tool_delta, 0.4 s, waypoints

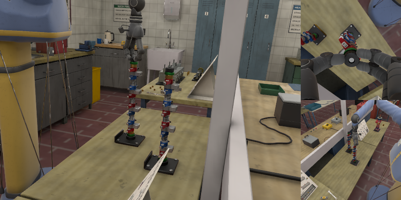R -69 179 1304, -1 100 0, -48 -1 88, 22, tips 0 -23 158, 15 20 160, -15 22 160. Base. Camera 602, 2 28 96, 100 -6 0

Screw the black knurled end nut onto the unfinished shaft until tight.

R500500499500499522484t500505498i500496498m500496499 B500500500
